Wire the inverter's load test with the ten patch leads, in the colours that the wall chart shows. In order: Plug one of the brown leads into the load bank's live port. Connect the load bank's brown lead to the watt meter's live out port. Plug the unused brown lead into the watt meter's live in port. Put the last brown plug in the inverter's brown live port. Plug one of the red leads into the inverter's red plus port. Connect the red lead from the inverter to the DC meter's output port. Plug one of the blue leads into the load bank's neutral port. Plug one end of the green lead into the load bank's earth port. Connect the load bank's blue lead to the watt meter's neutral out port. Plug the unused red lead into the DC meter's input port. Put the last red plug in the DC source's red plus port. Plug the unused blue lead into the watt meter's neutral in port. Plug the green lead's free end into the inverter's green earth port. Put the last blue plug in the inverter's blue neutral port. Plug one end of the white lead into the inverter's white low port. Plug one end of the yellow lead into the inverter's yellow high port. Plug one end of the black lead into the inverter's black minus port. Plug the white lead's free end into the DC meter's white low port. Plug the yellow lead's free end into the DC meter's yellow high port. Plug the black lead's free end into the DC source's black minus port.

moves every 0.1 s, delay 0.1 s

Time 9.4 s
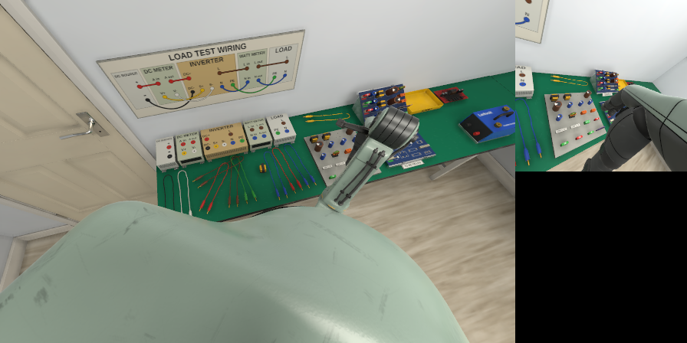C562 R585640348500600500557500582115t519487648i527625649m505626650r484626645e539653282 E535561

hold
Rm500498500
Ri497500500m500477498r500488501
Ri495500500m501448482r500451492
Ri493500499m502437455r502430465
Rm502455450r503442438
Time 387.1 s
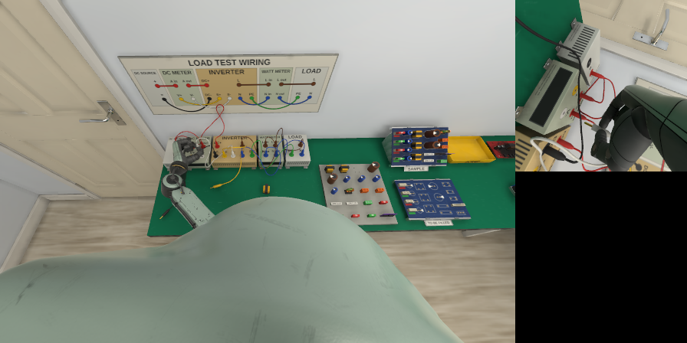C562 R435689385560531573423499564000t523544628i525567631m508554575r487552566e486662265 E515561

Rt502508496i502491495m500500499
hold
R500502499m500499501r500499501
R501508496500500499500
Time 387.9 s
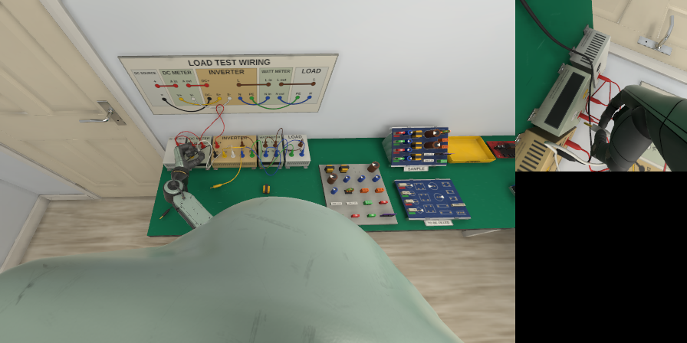C562 R436695382560529574422501563000t524544628i526567631m508554575r487552567e487662263 E515561

R500514499
R500509502
R500504504
R499501506
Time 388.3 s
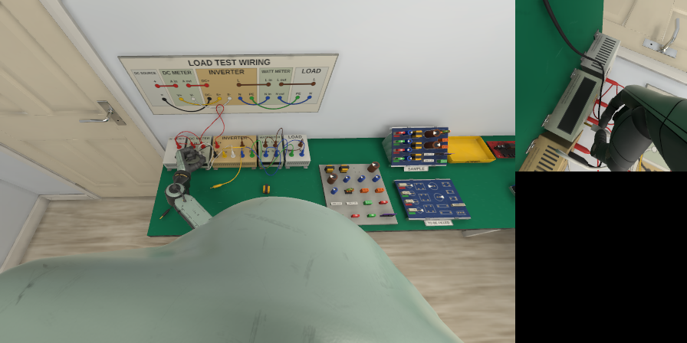C562 R436699383561529574422501563000t524544628i526567631m508554575r487552567e486662264 E515561

R498500508
R498500507
R499500505t500510495i501489494m500500501
hold
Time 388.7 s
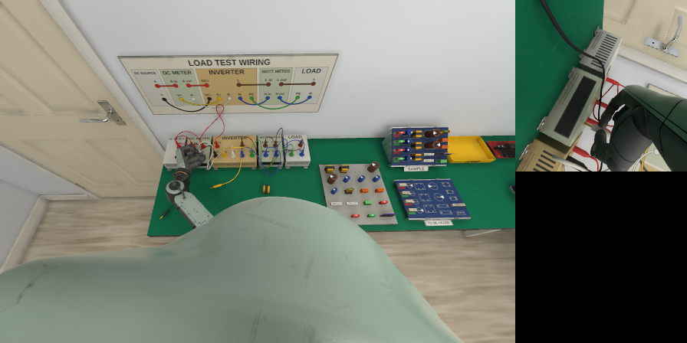C562 R435699386561529574422501563000t523544628i525567631m508554575r487552567e485661266 E515561

hold
hold
R500501500
R500503500
R500504500
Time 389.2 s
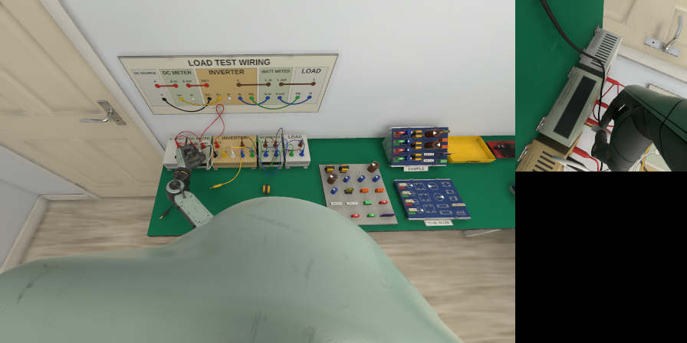C562 R435700386560529574422501563000t523544628i525567631m508554576r487552567e484661266 E515561

R500503500
R500502500
R501502500
hold
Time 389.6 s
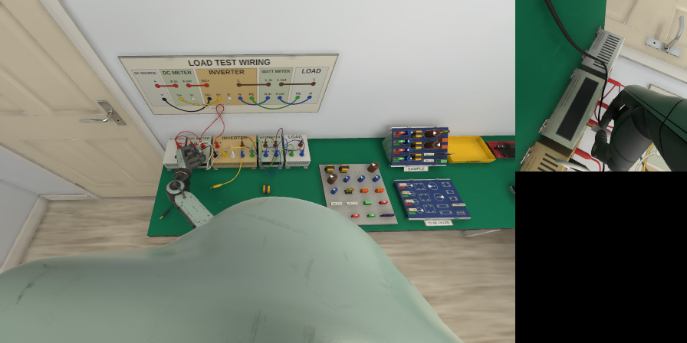C562 R435701386560529574422501563000t522544628i525567631m508554576r487552567e484661266 E515561

Rt501511495
Rt502513493i503487492
Rt502516491i503484490
Rt502517491i502483489
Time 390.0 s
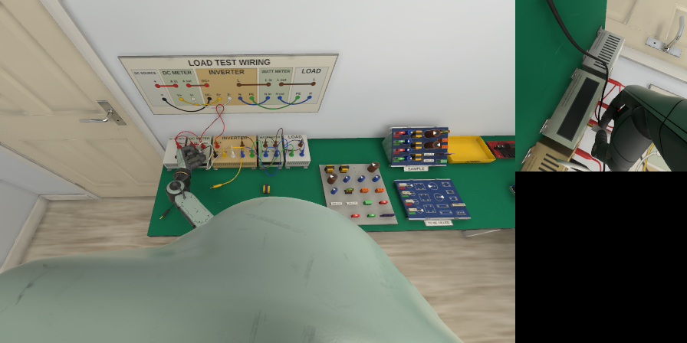C562 R435701386560529574422501563000t523545628i528567631m508554576r487552567e484661266 E515561

Rt503519490i501480487
Rt504521488i503478486
Ri504479486
Rt503517491i504482489m500501499r500501499
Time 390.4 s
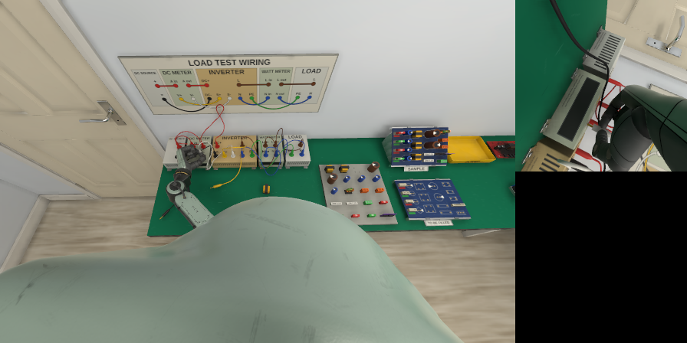C562 R435701386560529574422501563000t522545629i524567631m508554576r487552567e484661266 E515561

Rt502513493i503486492m500501498
R501501500m500500499
R501503499t503514492i503485491
R501504499t503517491i504483489m500499501r500499501
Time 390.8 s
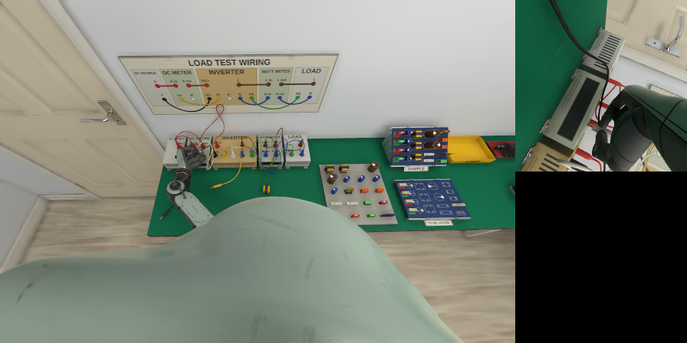C562 R435701386560529574422501563000t521545629i525567631m508555574r487553566e484661266 E515561

R502505499t504519489i504480487
R502507499t504522487i504478485m500500501
R502508499t505524485i506476483
R502509499t505526483i506474481
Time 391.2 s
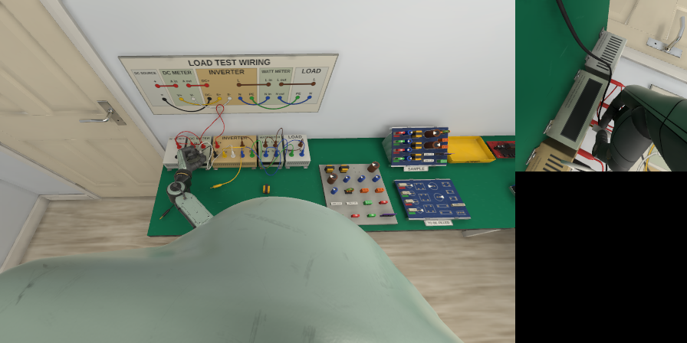C562 R435703386560529574422501563000t521545629i525567631m508554575r487552567e484661266 E515561

R502510498
R503512498
R503513499
hold
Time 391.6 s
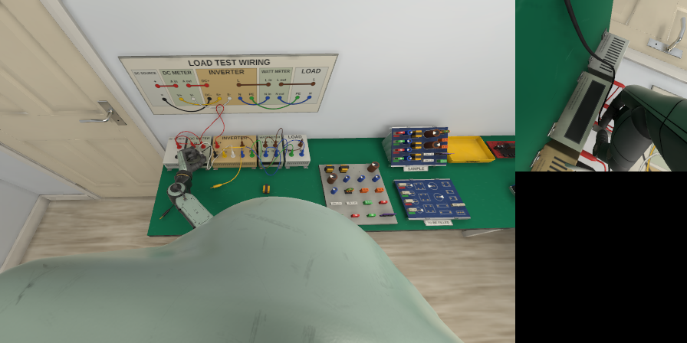C562 R435705386560529574422500563000t521545628i524567632m508554575r487552567e484661267 E515561

R503509498
hold
hold
R502504499t506524485i506475482m500500501r500500501
R501500500500500500500t504514492i503485490m500499506r500498505
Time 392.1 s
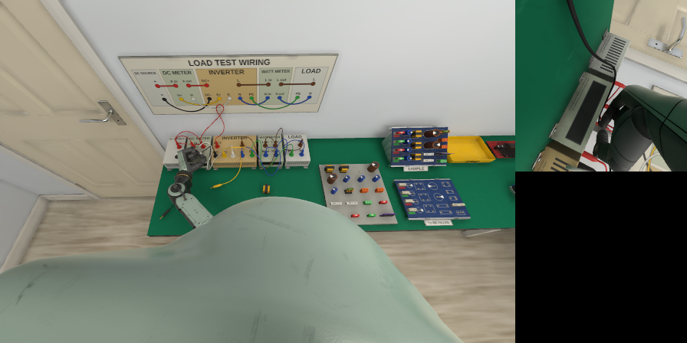C562 R435705386560529574422500563000t521546629i524568632m508554576r487552567e484661267 E515561

R500500500t502500498i500500497m500498509r500499508
Rt501494500i499506499m500500508r500498510
Rt500493500i497507499m499500508r500498508
R500500500i498506500
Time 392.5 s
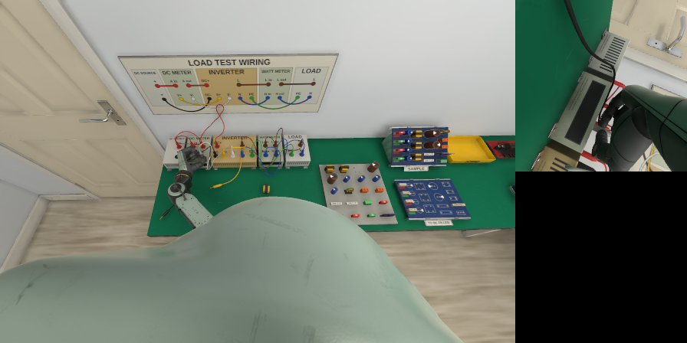C562 R435705385560529574422500563002t522541628i524572630m508553586r487549578e484661266 E515561

Rt500498501i499502500
Rm500500501
R498499498i500499500
R495497494
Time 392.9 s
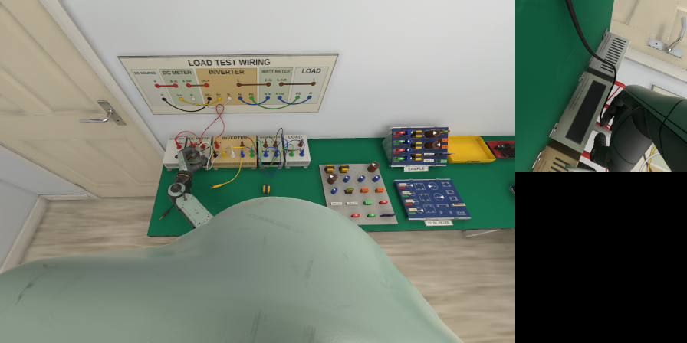C562 R435704385560529574422500563006t522539629i524575630m508553589r487548580e484661266 E515561

R492494490
R489490486
R488482484498501503500
R489476483495502507500
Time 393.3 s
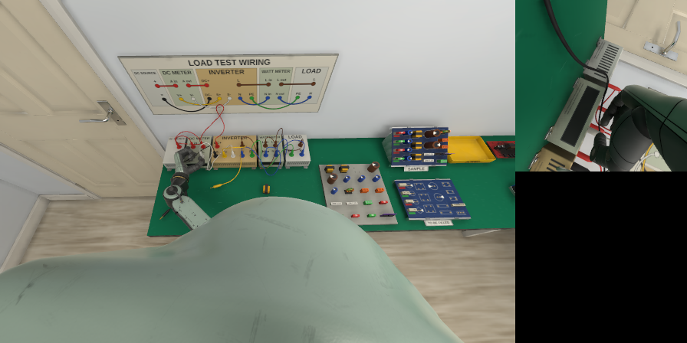C562 R431701380560530574422500563005t522539629i524574630m508553589r487548580e484662263 E515561

R493474485492503510500
R497475487490504512500
R502476487490504513500
R506477487490504514500
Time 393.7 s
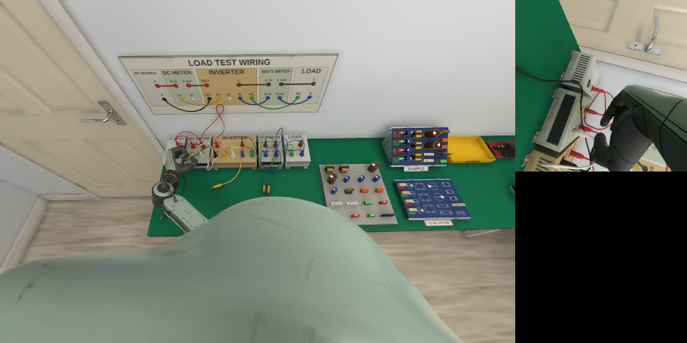C562 R428689372556551565426495567005t522539629i524574630m508553589r487548580e487663261 E515561

R511480486489504514500
R516484485489504513500
R520490485490504513500
R522495486490504514500
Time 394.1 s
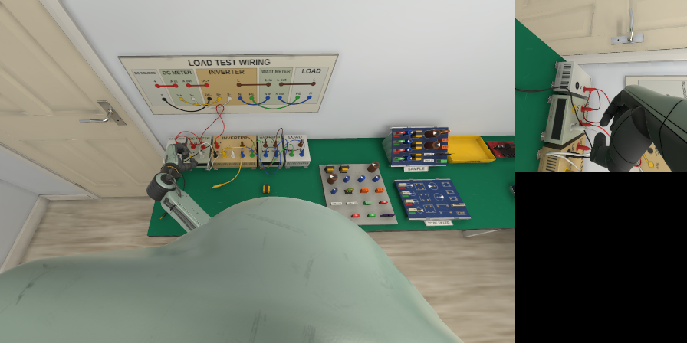C562 R434683365546572553431491572005t522539629i524574630m508553589r487548580e492664258 E515561

R524500487489504514500
R524504487489504513500
R524506487489504513500
R523509487490504513500
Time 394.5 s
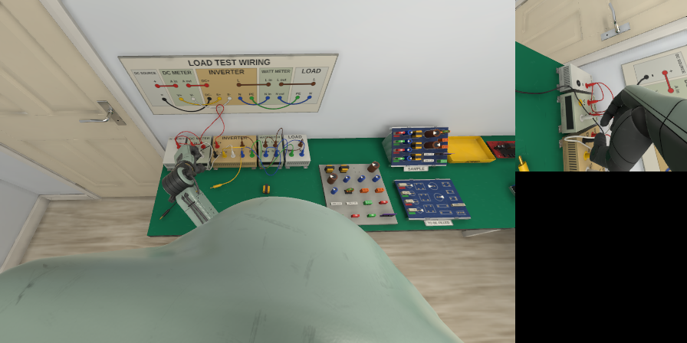C562 R444685358531588537438489577005t522539629i524574630m508553589r487548580e499665253 E515561

R522512488490504513500
R521514489489504513500
R518514491490504512500
R514513494492503510500
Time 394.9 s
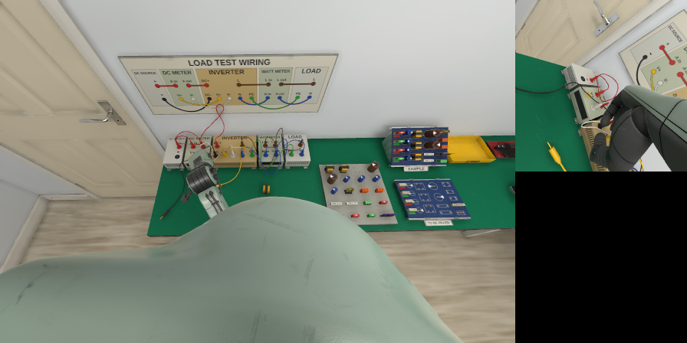C562 R452691352514597521444490582005t522539629i524574630m508553589r487548580e504665246 E515561

R509512496495502507500
R505510497496501504500
R502506499498501502500
hold
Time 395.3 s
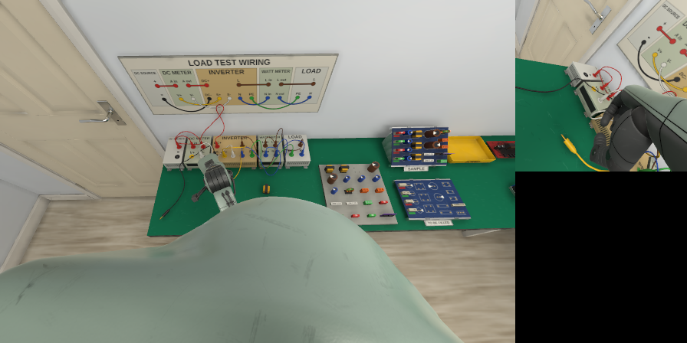C562 R455695351506599515447491584005t522539629i524574630m508553589r487548580e505665244 E515561

hold
R500500500500500500500
R500501500
R500508500498501502500
R500518499495502505500
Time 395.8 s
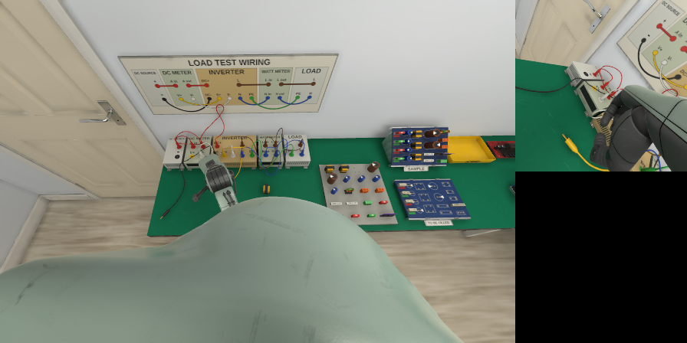C562 R455696351506599515447491585005t522539629i524574630m508553589r487548580e505665244 E515561

R500527499493503508500
R501532500492504510500
R501532500492504510500
R501529500493503509500
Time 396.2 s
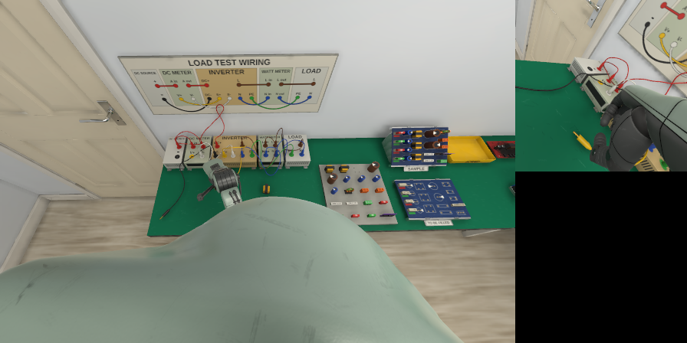C562 R454710350492600502453495588005t522539629i524574630m508553589r487548580e505665244 E515561

R500524500495503507500
R500519500497502504500
R500515500498501502500
R500511500
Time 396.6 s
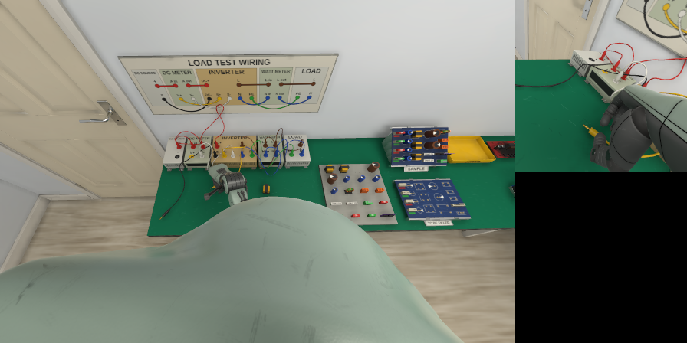C562 R454719350484599496456497590005t522539629i524574630m508553589r487548580e505665245 E515561

R501507500
R500504500
R500503500
hold
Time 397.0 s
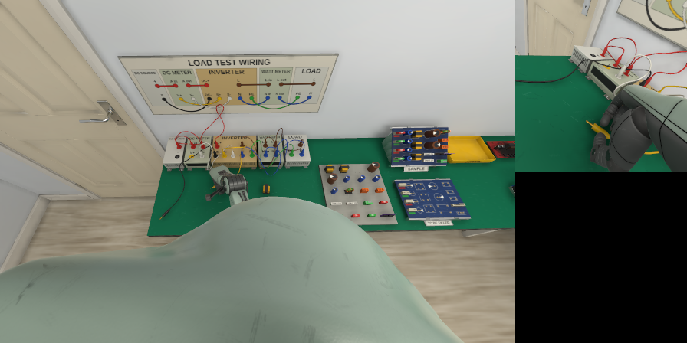C562 R454722350484599496457497590005t522539629i524574630m508553589r487548580e505665245 E515561

hold
hold
R500502500
R500504500
hold
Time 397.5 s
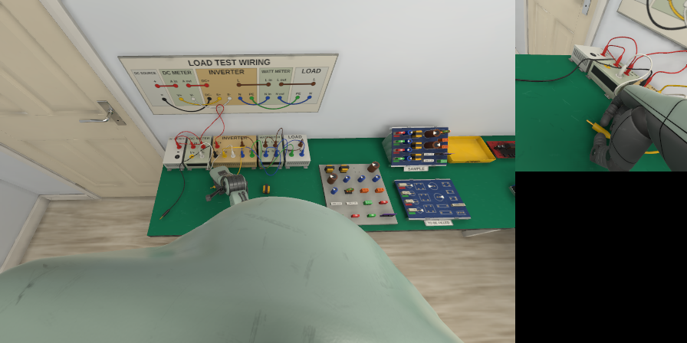C562 R454723350484599496457497590005t522539629i524574630m508553589r487548580e505665245 E515561

hold
hold
hold
Rt500503499i500496500
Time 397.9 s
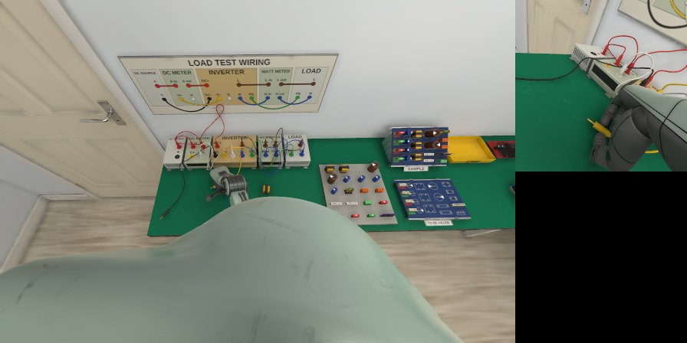C562 R454723350484599496457497590005t522539629i524574630m508553589r487548580e505665245 E515561

Rt500504499i501495500
Rt500504500i501495500
Rt500503500i501495500
Rt500498500i499500500
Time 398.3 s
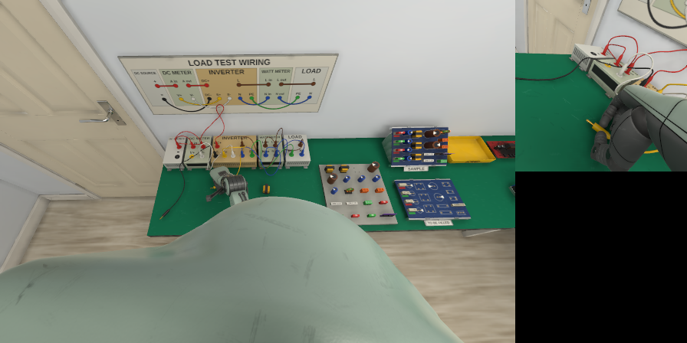C562 R454723350484599496457497590000t522542629i525569631m508553589r487548580e505665245 E515561

Rt501507496i501492496m500500498r500501498
Rt502516491i503485490m500500496r500500496
Rt503521487i504480487
Rt503520488m500500496r500500496
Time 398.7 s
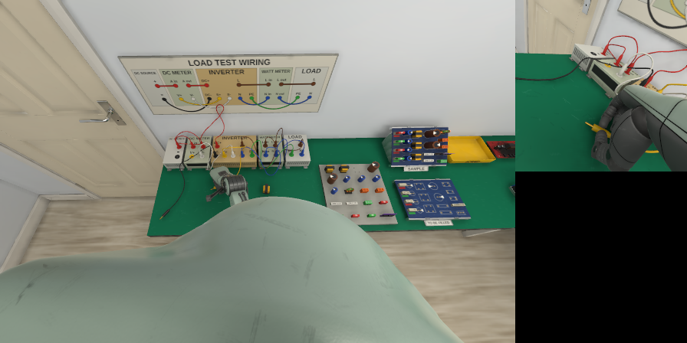C562 R454723350484599496457497590000t522544627i526567630m508553586r487548577e505665245 E515561

Rt503521488i503479487m500500496r500500497
Rm500500496r500500497
Rm500500496r500501497
Rm500500496r500501497
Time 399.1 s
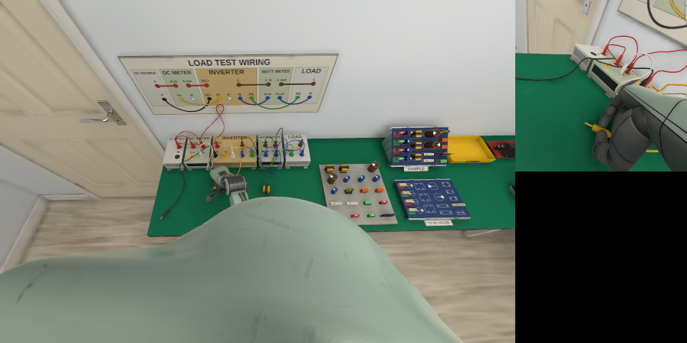C562 R454723350484599496457497590000t522544628i525567631m508553581r487549572e505665245 E515561

hold
Rt504521488m500501497r500501497
R500498500501500499500
R500492500503499497500
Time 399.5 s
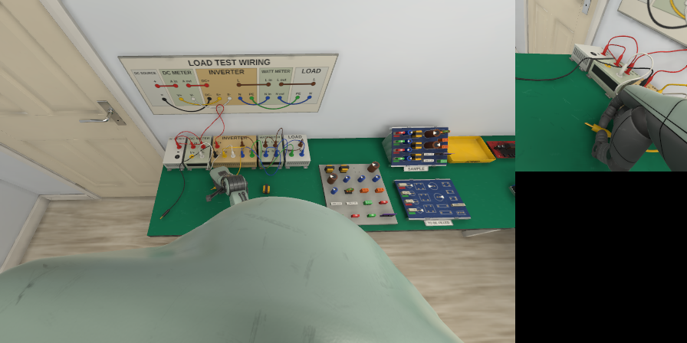C562 R454723350485599496457496590000t522544628i525567631m508554577r487550569e505665244 E515561

R498485500504498494500r500502498
R496480500506498492500
R494475501508497490500
R491470502509496487500
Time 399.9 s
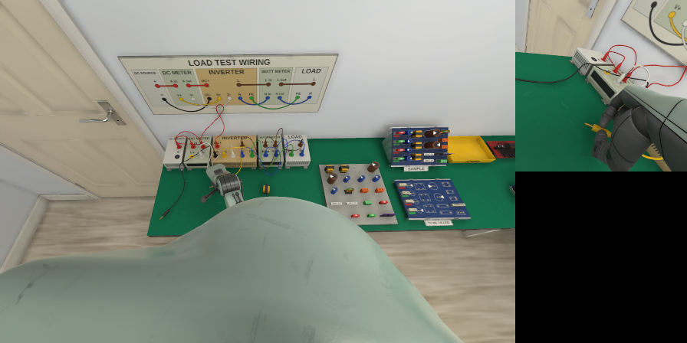C562 R453712351499600507452493587000t522544628i525567631m508554576r487552567e505665243 E515561

R489468503510496486500
R488468504510496486500
R486469505510496486500
R483470507511495486500
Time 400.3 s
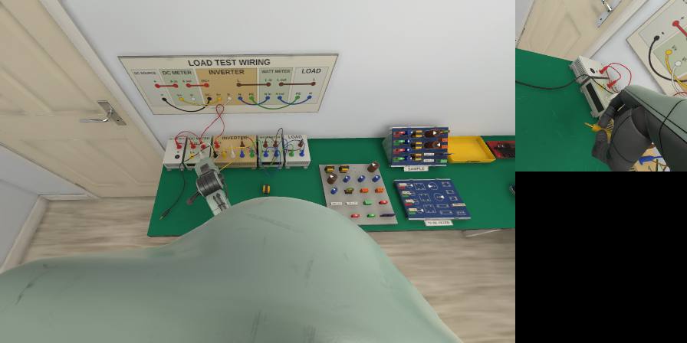C562 R448698353520595524445491583000t522544628i525567631m508554576r487552567e504665247 E515561

R482472508511495487500
R480474510510496487500
R478476512510496486500
R477479514510496486500
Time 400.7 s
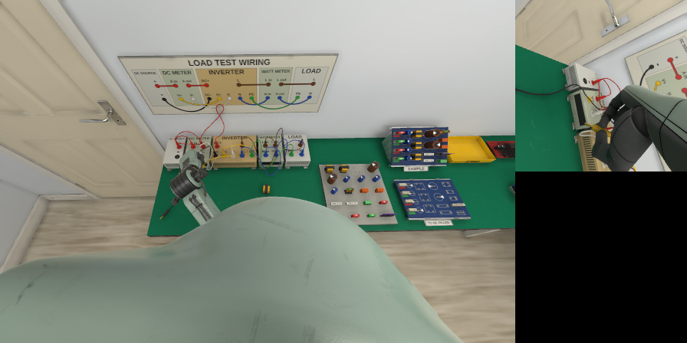C562 R439686359537584541437490577000t522544628i525567631m508554576r487552567e497665254 E515561

R476482516511496486500
R476485518511496486500
R477490521510495486500
R478495524510495487500
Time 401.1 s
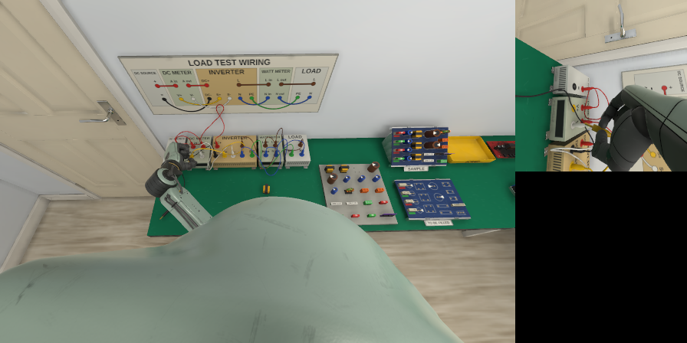C562 R429679369550566556430493571000t522544628i525567631m508554576r487552567e487663261 E515561

R481502526511496487500
R486509528511496486500
R490515526510495487500
R492518523510495488500
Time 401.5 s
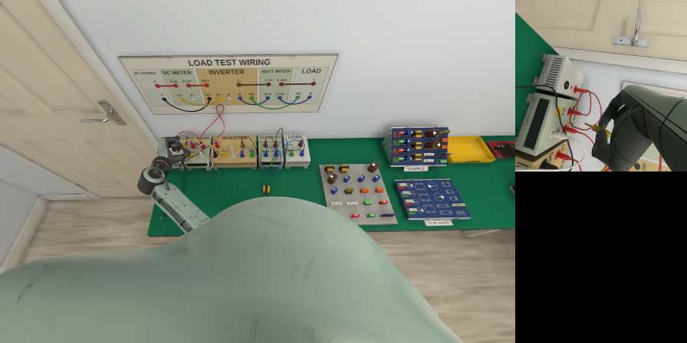C562 R424682380558547566426497567000t522544628i525567631m508554576r487552567e480660267 E515561

R495520517509496490500
R497519509507496492500
R499515503504497495500
hold
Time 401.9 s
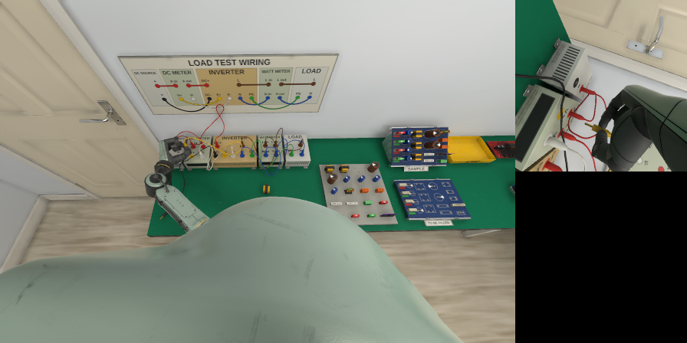C562 R422689385560532574422500563000t522544628i525567631m508554576r487552567e478659269 E515561

R501501500
hold
hold
hold
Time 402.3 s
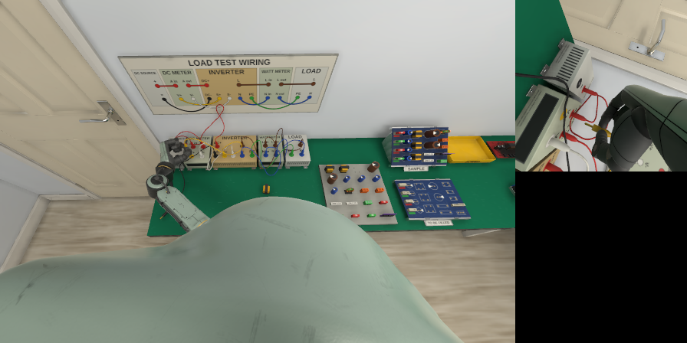C562 R422689385559532574422499563000t522544628i525567631m508554576r487552567e478659269 E515561

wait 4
R503509497502500499500
R505518494504501498500
R505521492505501498500t505520488i504480485m500500499
R505519493504501499500
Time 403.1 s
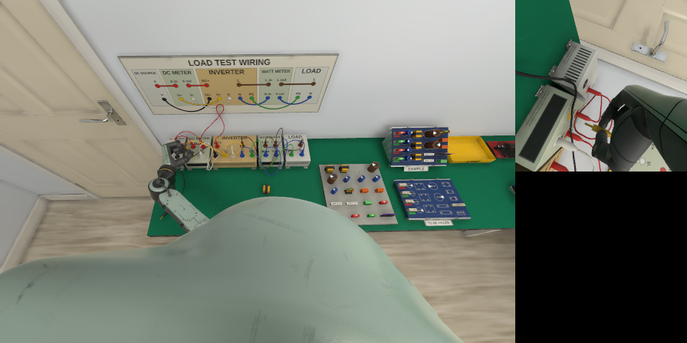C562 R424694383561528574423498563000t522544628i525567631m508554576r487552567e478660268 E515561

R504515496
R501509499501500500500
R500505501
R500503501
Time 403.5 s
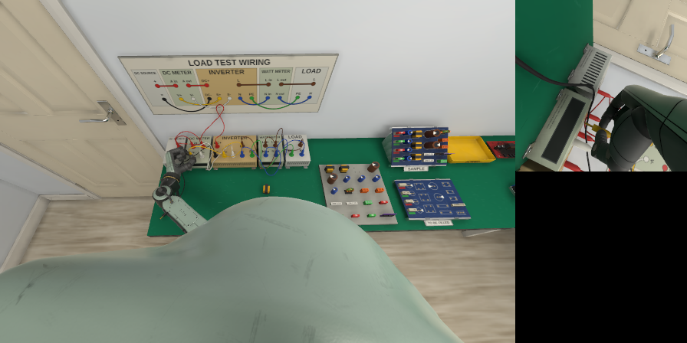C562 R425699382561525575423497564000t523544628i525567631m508554575r487552567e478660268 E515561

R499502503
R497501505
R496500507
R496500507
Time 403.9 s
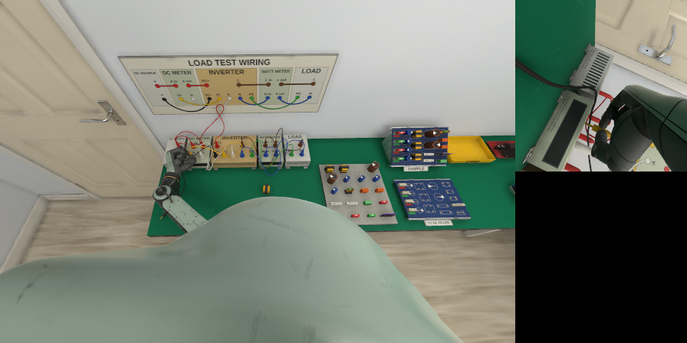C562 R424700384561525575423497564000t523544628i525567631m508554575r487552567e476659270 E515561

R496500507
R496500507
R496500507
R496500507
